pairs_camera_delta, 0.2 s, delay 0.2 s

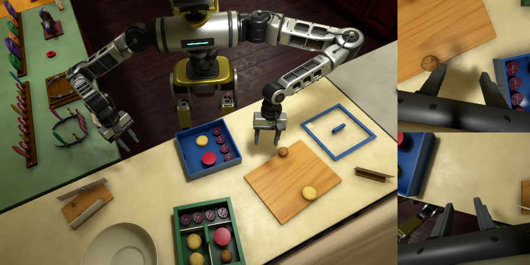R -256 43 929, 35 67 65, -63 69 -37, 36. L 256 35 936, 5 78 62, -99 -4 12, 60. Base. Camera 940, -9 -53 -84

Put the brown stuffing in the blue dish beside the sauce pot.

L: position x=+75 y=+6 z=+1 rotation rx=-1.0 ry=-0.8 rz=-1.3 | base forward=+0 left=+0 turn_left=+0.0
